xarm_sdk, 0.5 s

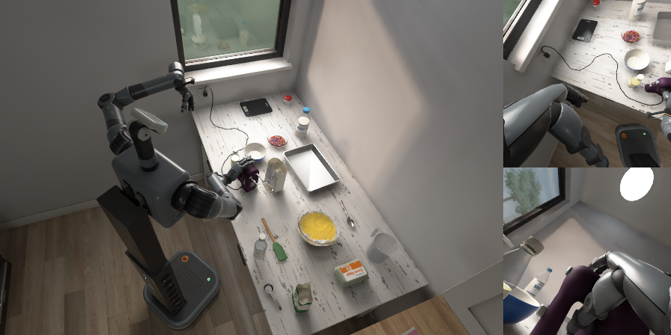R 616 -42 145, 90 -26 -34, 33 -10 94, 92, tips 17 -10 123, 28 99 125, 6 99 125, -17 100 121. L 515 315 431, -47 -34 -82, -76 -31 57, 96, tips 17 13 122, 29 -105 124, 6 -107 125, -18 -107 121. Base. Camera -310 -707 1552, 52 35 -78, 62 -78 6
right.set_servo_cartesian([616.2, -42.0, 144.7, 110.0, -0.3, 73.9])
right.set_gripper_position(814)
right.move_thumb(17.0, -9.7, 122.9)
right.move_index(28.3, 98.8, 125.3)
right.move_middle(5.6, 98.6, 124.9)
right.move_ring(-17.4, 100.3, 121.4)
left.set_servo_cartesian([515.2, 314.8, 430.7, 145.2, -6.3, -63.2])
left.set_gripper_position(850)
left.move_thumb(17.2, 13.4, 121.7)
left.move_index(28.9, -104.8, 123.9)
left.move_middle(5.6, -107.2, 124.5)
left.move_ring(-18.0, -106.8, 121.0)
base.move(0.0, 0.0, 0.0)

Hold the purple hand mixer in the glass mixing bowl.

right.set_servo_cartesian([616.5, -42.0, 145.4, 110.0, -0.3, 73.8])
right.set_gripper_position(736)
right.move_thumb(16.9, -8.6, 123.0)
right.move_index(28.0, 90.7, 124.8)
right.move_middle(5.6, 89.5, 124.5)
right.move_ring(-17.0, 92.7, 121.4)
left.move_thumb(17.1, 13.5, 122.6)
left.move_index(29.0, -106.3, 123.7)
left.move_middle(5.6, -106.6, 124.5)
left.move_ring(-17.8, -106.9, 121.0)
